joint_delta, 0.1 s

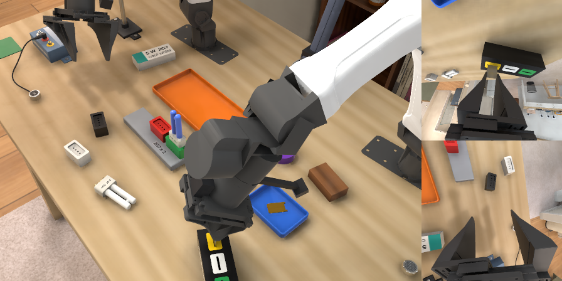R joints -23 -4 119 48 64 73, 377 -310 918, 41 30 -86, 91 -9 40, 75. L joints 18 18 97 36 82 -15, 464 157 872, 41 -28 -87, 56 83 0, 20. Camera 726 409 1473, -47 -49 -73, -72 70 0

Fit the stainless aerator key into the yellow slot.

L500501502498500500490
